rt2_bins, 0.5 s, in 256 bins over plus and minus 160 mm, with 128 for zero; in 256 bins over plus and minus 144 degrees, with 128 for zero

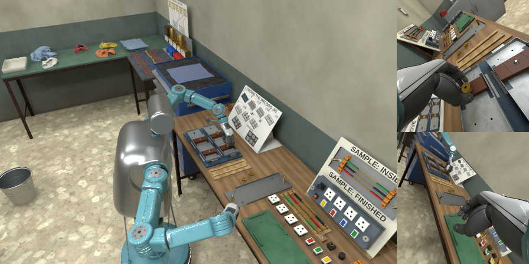R 391 -437 192, 15 21 -97, 55 79 26, 22, tips 15 29 124, 22 65 125, 4 65 125. L 535 243 66, 2 0 -100, -43 90 -1, 31, tips 16 -24 124, 24 -69 125, 6 -70 125. Base. Camera 173 -1203 1198, 10 81 -57, 99 -15 -4

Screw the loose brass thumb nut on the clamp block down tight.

0 128 128 128 128 128 128 196 128 128 128 128 128 128 128 128 128 127 127 128 128 128 161 172 128 128 128 128 128 128 128 128 128 128 128 128
